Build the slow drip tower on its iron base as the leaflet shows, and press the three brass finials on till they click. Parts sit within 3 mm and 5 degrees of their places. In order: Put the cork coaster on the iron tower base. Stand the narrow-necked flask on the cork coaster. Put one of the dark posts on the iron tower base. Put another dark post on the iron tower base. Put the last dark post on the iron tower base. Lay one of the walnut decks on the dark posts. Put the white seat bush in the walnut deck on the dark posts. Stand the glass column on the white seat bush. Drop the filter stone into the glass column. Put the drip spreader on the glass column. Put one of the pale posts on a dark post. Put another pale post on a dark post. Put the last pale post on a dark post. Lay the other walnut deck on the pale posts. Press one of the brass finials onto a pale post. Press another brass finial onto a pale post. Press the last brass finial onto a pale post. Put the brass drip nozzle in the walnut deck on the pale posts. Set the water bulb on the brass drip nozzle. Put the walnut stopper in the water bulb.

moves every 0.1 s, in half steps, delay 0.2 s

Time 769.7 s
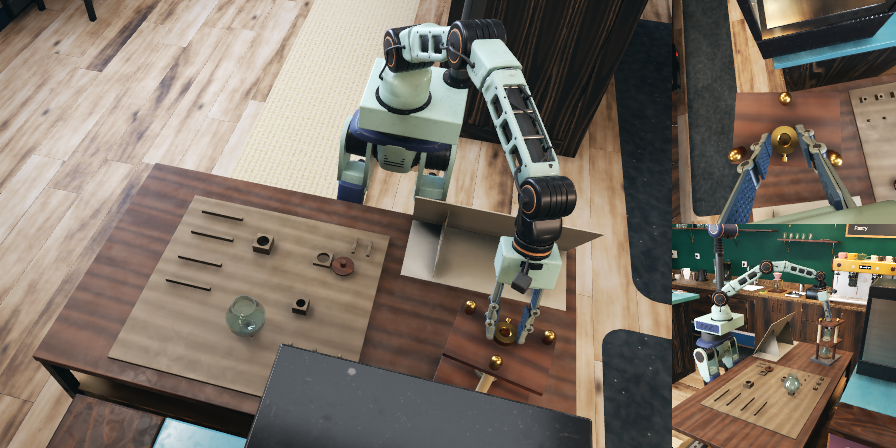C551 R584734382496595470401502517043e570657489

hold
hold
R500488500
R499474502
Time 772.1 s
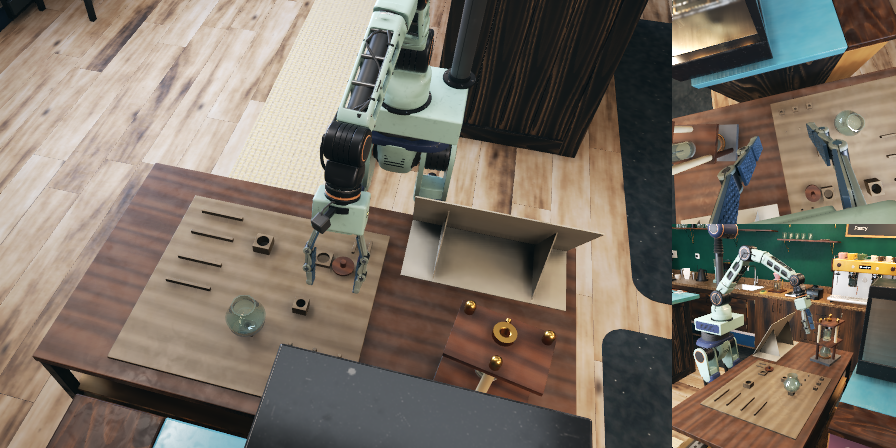C551 R500734409494594466402502522078e535637508

R413554529499502502500
R417556527
R417558527497502500500
R416558529
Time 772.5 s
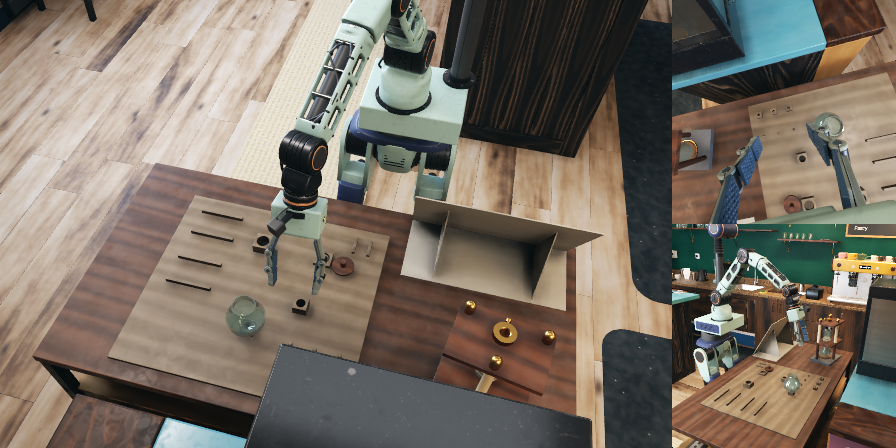C551 R481746415493594466403501523078e525641507

R417558527500502500500
R418558526499502502500
R431556522499502502500
R447552519
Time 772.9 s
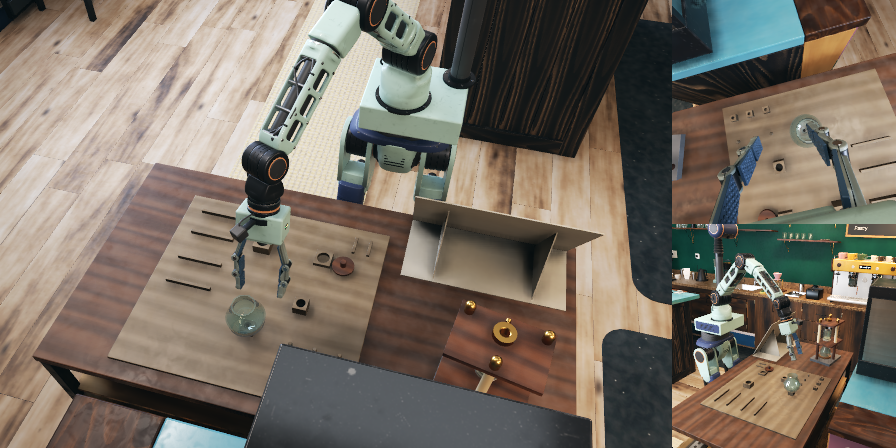C551 R463759420492593465403501525078e512648506

R468542511
R488530504
R497516500
hold
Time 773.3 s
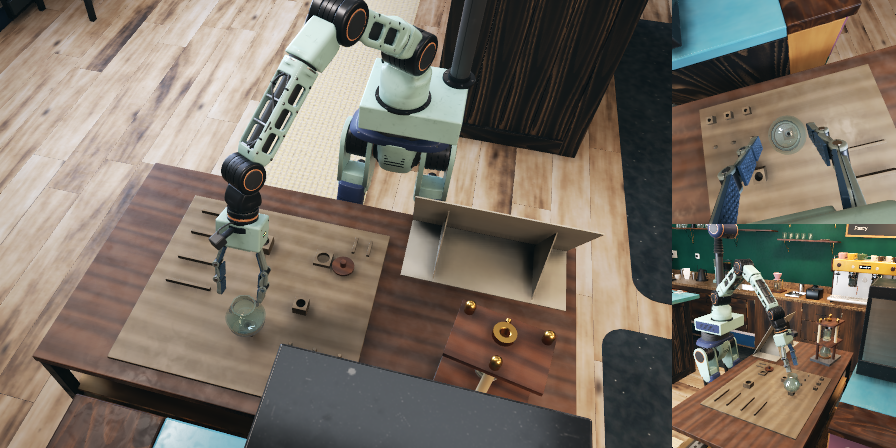C551 R455768423492593465403501526078e505654505

hold
hold
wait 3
R502512497497502500500
R502524494
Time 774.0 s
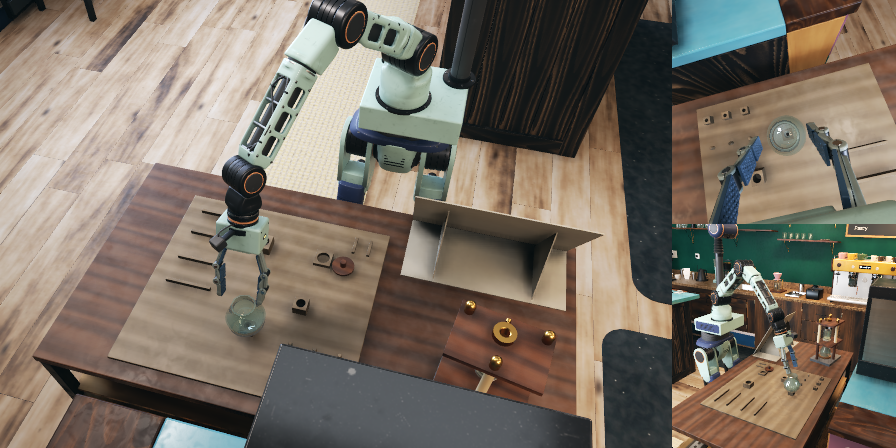C551 R455769423492593465403501526078e505654505

R501536496
R501536496
R501532498
R500524500
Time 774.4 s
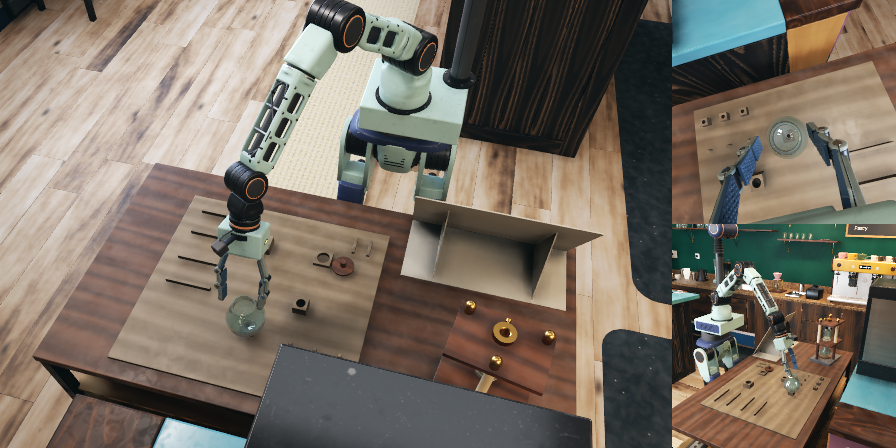C551 R455775422491593464404501526078e504658503

R500512500
R500504500
hold
R500500500498500499460
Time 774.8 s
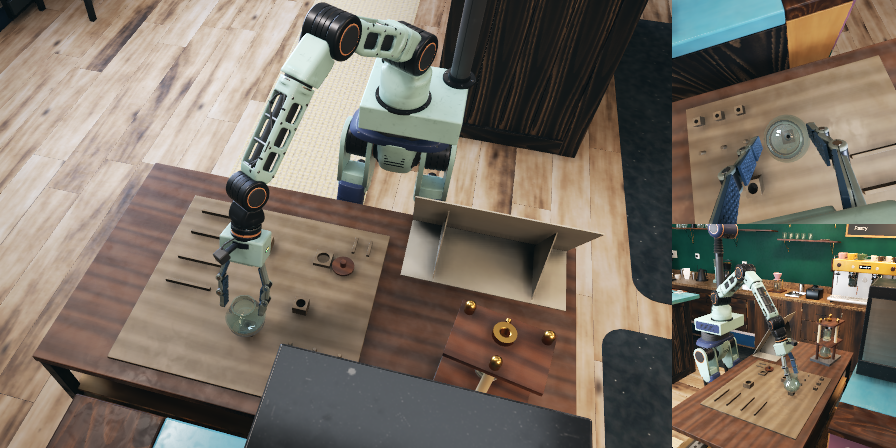C551 R455779422491593464404501527078e503659502

R500500500498500499460
R500500500500500500460
R500500500500500500460
R500500500500500500460
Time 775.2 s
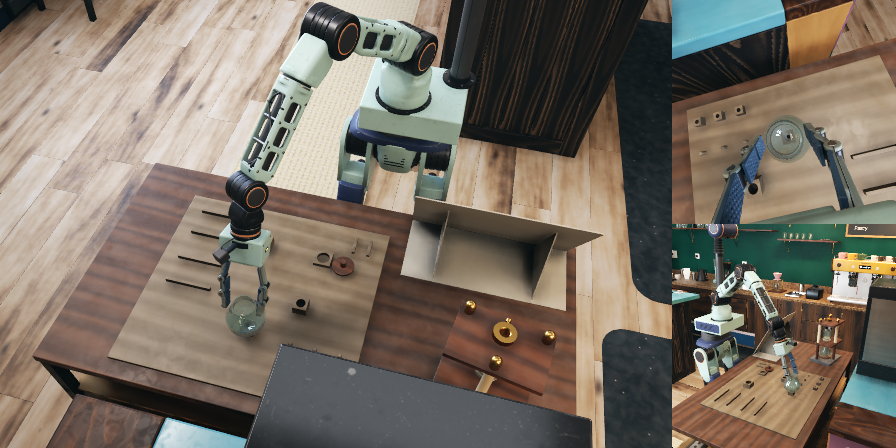C551 R455779422491593463404502527056e502659502

R500500500500500500490
R500500500500500500490
R500500500500500500490
hold
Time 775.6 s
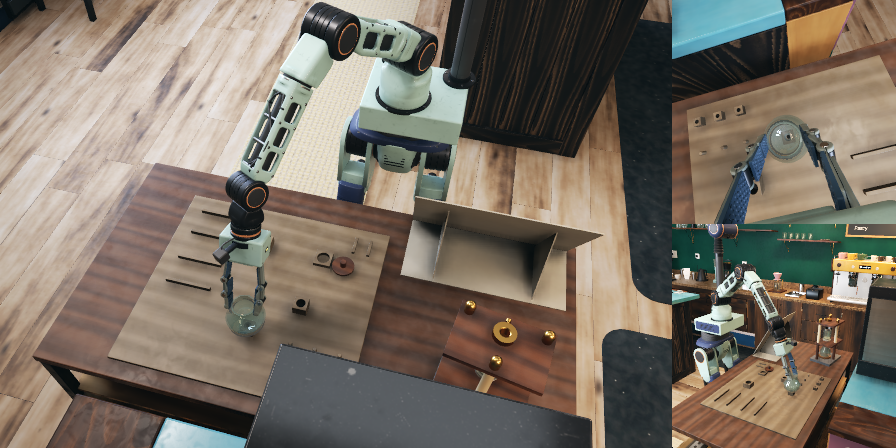C551 R455779422492593463404502527055e502659503

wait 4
R500488500
R503472500
R507448497
R515434496500498500500
R535428488500496500500
R554432482500494500500
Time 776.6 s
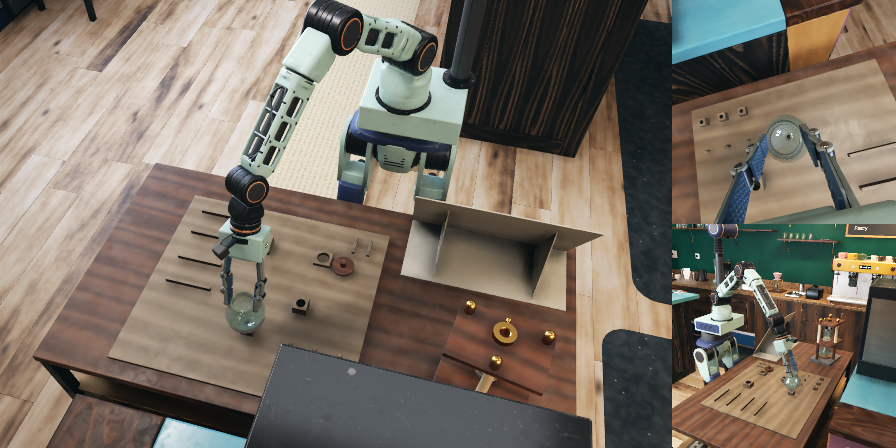C551 R456771421491592463404502526055e506654505

R569434478500492500500
R577434474500492500500
R579434475500492500500
R579436475500492500500
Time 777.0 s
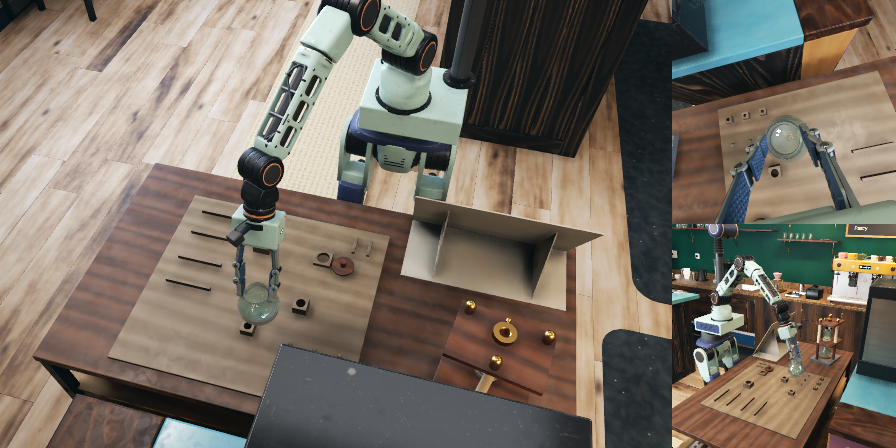C551 R467758418493593463402501522055e513647506

R580436473498492499500
R577436474498490499500
R577436474500490500500
R583436473500492500500
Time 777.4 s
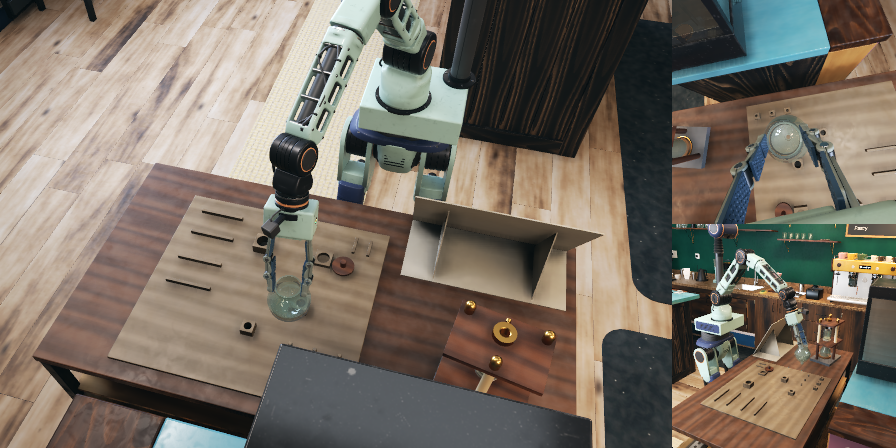C551 R487742412495592462401501515055e526638509

R583442473500492500500
R583440473498490499500
R586442472498490499500
R586446472500492500500
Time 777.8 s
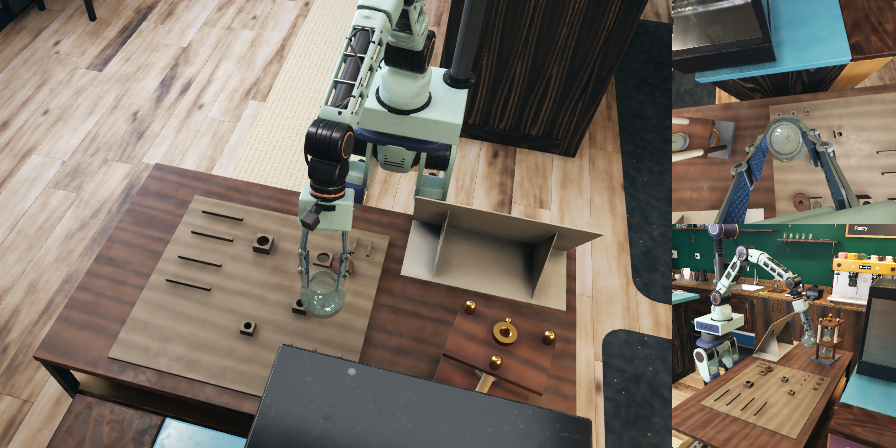C551 R505729406498593462400501508055e534634511

R587450471500492500500
R590450470498490499500
R588452472498492499500
R588454472498492499500
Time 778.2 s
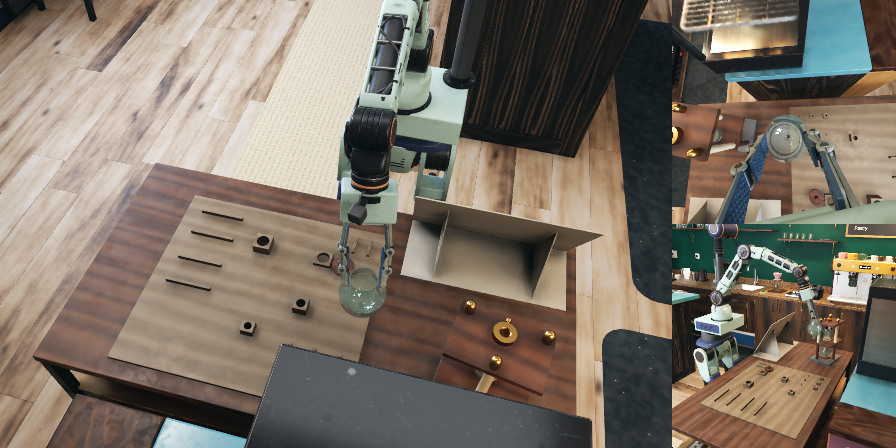C551 R524717400501593462400501501055e541634510

R592458470498492499500
R595464469500492500500
R598464469499490502500
R595466469497490500500
